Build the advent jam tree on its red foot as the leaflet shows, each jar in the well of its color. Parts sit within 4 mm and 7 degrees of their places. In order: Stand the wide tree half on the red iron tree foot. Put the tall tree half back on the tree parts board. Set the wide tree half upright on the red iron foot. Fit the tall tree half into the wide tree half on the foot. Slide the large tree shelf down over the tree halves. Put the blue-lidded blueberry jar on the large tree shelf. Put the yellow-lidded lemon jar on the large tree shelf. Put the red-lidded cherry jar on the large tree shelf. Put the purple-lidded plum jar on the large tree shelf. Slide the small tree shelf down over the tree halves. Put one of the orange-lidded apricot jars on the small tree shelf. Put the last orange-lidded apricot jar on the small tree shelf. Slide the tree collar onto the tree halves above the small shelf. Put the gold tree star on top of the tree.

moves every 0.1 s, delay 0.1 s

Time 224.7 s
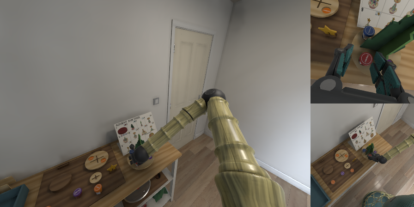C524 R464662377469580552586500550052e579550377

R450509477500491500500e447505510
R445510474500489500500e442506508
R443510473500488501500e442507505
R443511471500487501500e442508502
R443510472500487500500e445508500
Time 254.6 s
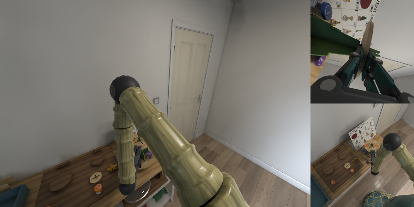C524 R470648385506501600501400501015e473528347

R500521500494500500500e503510508
R500518501490500501512e510499508
R501514501487500501500e517490508
R501511501485500501500e522484508
R500509502485500501500e525481508
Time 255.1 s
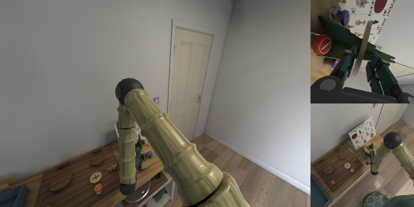C524 R470657385507517598502401517031e476531351

R500508502485500501500e528481508
R500508501484499501500e530481508
R500508501484499501500e530482508
R501510501486500501500e525488508
R500513501489500501500e518496508
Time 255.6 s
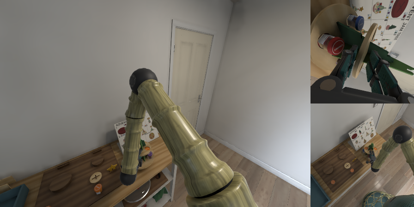C524 R470662386506543590503410543031e490522355

R499513500e508503507
R500511499498500500500
R500508499
R500504499
R500502499
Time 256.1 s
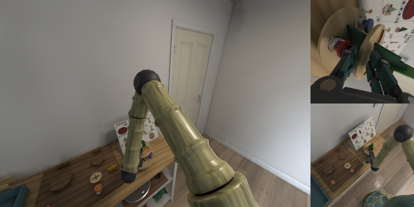C524 R470668386505550586503413550031e493524358

hold
hold
hold
R499499498
R499499494
R499499488
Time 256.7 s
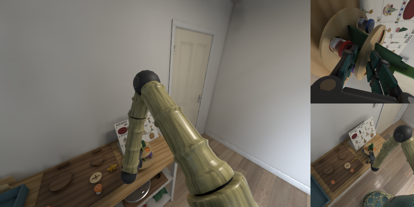C524 R470668385505550586504413550031e493524358

R499497483e497499498
R499490480
R499483479
R499476482e503478488
R499472486e508475488
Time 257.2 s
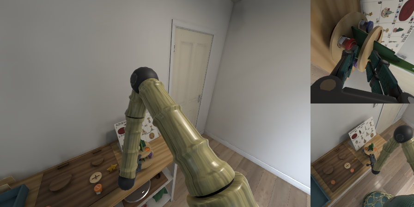C524 R469663376505550586503413550031e491521355

R500478491
R500486495
R499494498
hold
hold
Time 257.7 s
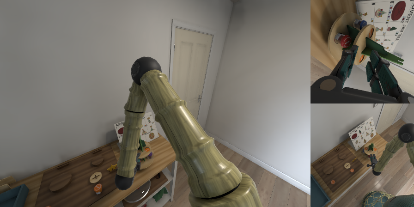C524 R469655372505550586503414550031e494512350

hold
R496501497499500501500
R489502494498500502500
R479504489497500503500e496504501
R469506484495501505530e495506502
R460509479492501507500e494508502
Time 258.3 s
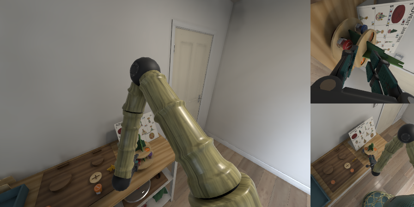C524 R464656370504553585506415552031e492513350

R451511475490501510500e494510504
R445512472488501512500e496514507
R443513471487501514500e497516509
R442513471486502515500e498518511
R442513470485502516500e499523514
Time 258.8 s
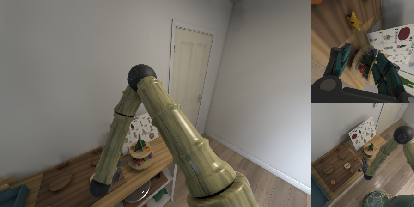C524 R438661356495567574522429567061e489519352

R442512470485501517500e500526515
R442512470485501517500e499529515
R442512470485501517500e496533514
R443512471485501517500e495534513
R443513470486501517500e492537511
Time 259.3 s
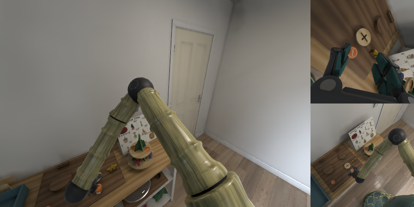C524 R407668340476581554542458581061e486534359

R443512470487501516500e489538508
R444512471488501515500e486539505
R447511473490501513500e484538502
R454510476492500511500e484535499
R460508479494500509500e484529496
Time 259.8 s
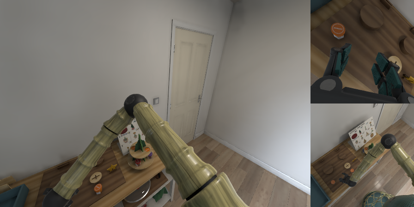C524 R377674325456582537552490585061e478553361

R467507482496500506500e484521493
R472506485e483516491
R479504489
R485503492
R491502495499500501500
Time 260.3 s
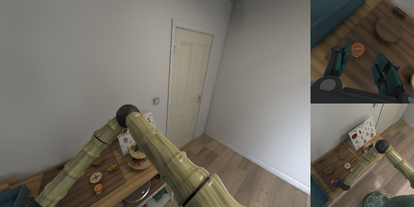C524 R360678316449580532553500585061e469564357

R495501498
hold
hold
hold
R499504500
R497509501
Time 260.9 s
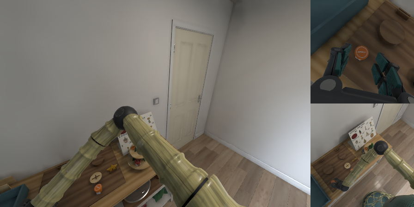C524 R357679315449580531553501585061e467565356

R494516503e495514498
R492521504501500500500e495518498
R493522503e495519498
R494519503
R496515503
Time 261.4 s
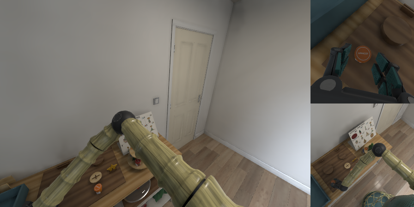C524 R354687316449580531553500585061e464572354

R497513502
R497508501
R498505501
hold
hold
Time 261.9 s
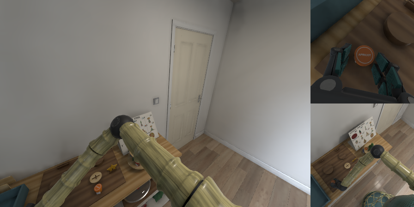C524 R352693317449580532553500585061e462576353

R500500500500500500469
hold
hold
hold
hold
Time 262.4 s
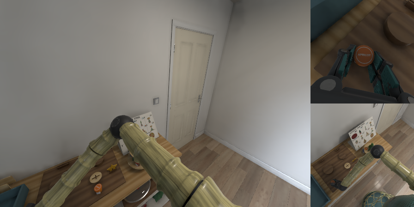C524 R352693317449580532553500585042e462576353

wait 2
R500497500
R500494500
R500487500e504493503
R501481499
R500475500
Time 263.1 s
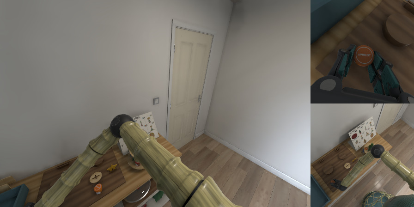C524 R352691317449580532553500585042e463575353

R500473500e505481502
R500478499e505485502
R500486500
R499493500
hold
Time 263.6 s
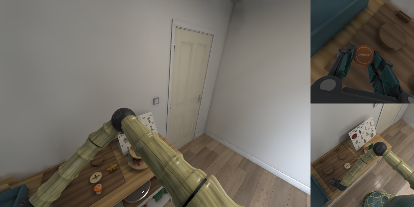C524 R352679317449580532553500585042e465566354

R500500500
hold
hold
hold
hold
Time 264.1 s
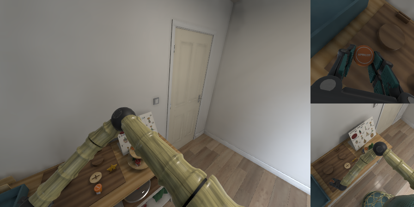C524 R352679317449580532553500585042e465566354

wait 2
R504496503
R509491506
R516483510e517485511
R524477514e526480516
R534470520e535472519
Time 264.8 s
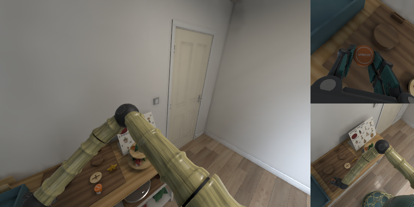C524 R357674320449580532553500585042e469562357

R541466524e544466521
R546464527e550465521
R549466528e554466519
R551469529e557468517
R552473529e559473515
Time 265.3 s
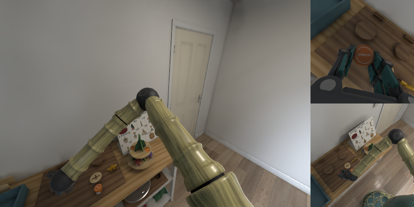C524 R381656334448579532553500585042e493545367

R554476529e562476513
R556479530e566478511
R557483530e568482509
R558488530e569486506
R559492530e570490503
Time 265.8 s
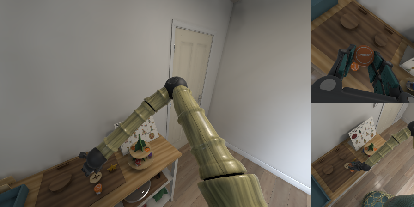C524 R410645350448579532552500585042e527533374

R560494530e571494500
R559497529e572497498
R560500530e572499494
R560500530e570500489
R560500529e569500484
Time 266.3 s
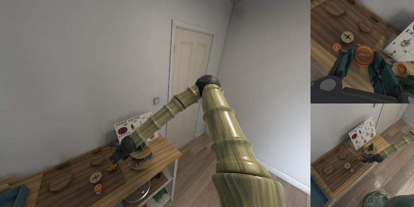C524 R442643366448579532552500585042e566531374

R559500528e566500480
R559500529e565500476
R559500530e561499473
R559500530e557498470
R557500529500500499500e549495469
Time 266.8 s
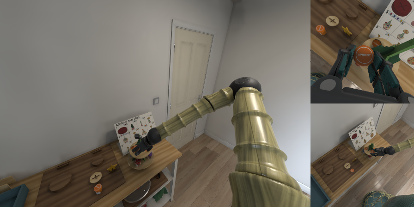C524 R474643382448579532552500585042e602532362

R552502528e539494472
R538507529e521496483
R522514530e503498497
R502518524
R488517516
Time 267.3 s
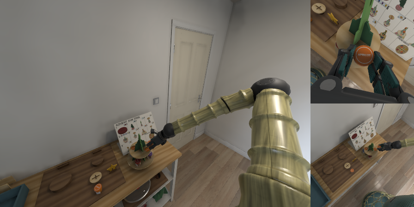C524 R494647398448579531552500585042e619531352

R484512509
R486508504
R490504502
R493502501
R496501500
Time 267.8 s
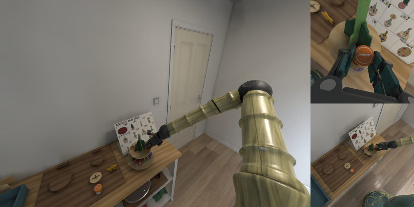C524 R488653401449580532552500585042e611535359

hold
hold
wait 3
R499499499
hold
hold
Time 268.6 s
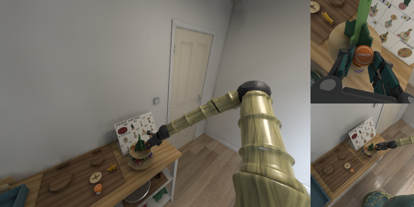C524 R487653401448580532552500585042e611535359

hold
R500502499
R500504499
R500508499
R500510499
R500510499
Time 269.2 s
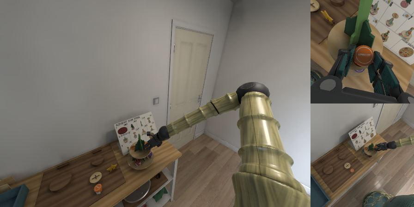C524 R488656401449580532552500585042e611537360

R500508499
R500505500
R499502500
hold
hold
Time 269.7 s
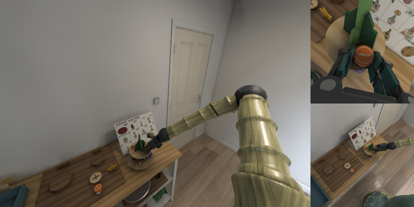C524 R487659401448580532552500585042e611541361

R500500499
hold
hold
hold
R499500500500500500510
hold
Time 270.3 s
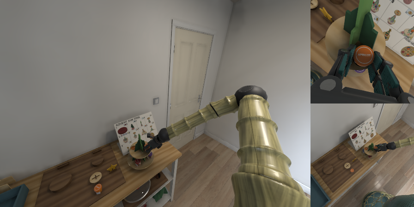C524 R488659401448580532552500585042e611541361

hold
hold
R500499499
hold
R500498499
R501495499
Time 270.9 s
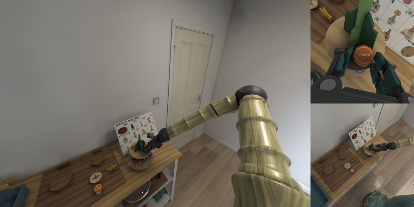C524 R488659401448579532552500585052e612541361

R502489498
R504482496e506487491
R506474495e508480486
R508468494e506471482
R508469494e505470481
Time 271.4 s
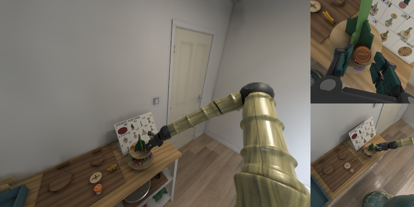C524 R490651400448579532552500585052e614536357

R505477495e503477486
R503487498
hold
hold
hold
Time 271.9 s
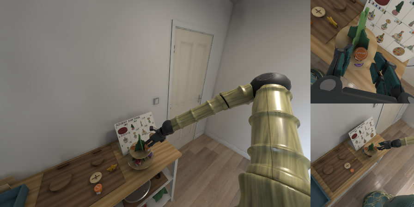C524 R493641398448579532552500585052e616526351

hold
R495499496
R489499493
R480500487
R472500482500502500510
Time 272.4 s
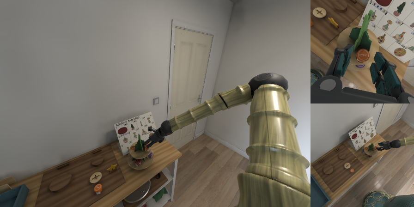C524 R489641396448580532552500585052e615526352

R465500477499507500500
R460499474499512499500
R453500470499517498500
R449500468499522498500e430500531
R448500467498524499500e419497527
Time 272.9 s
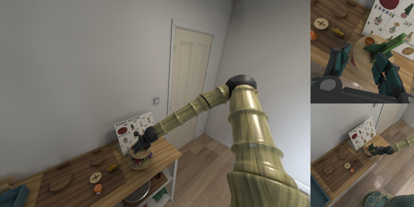C524 R468641382458581540569500572062e597530364

R452500469498524499500e414492519
R454501470498525499500e409491512
R454504470498526499500e410496507
R453508470497526499500e411502502
R453514469497527499500e410509498
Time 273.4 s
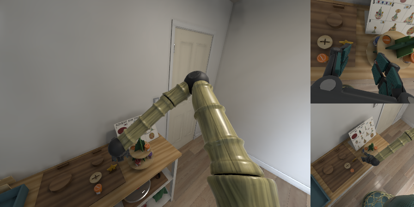C524 R443643366482584551595500532062e551527373

R454521470497527500500e414517495
R454527469497528500500e418527493
R458532472497526500500e427532491
R461536474497523500500e437535490
R468536478498518501500e450535491
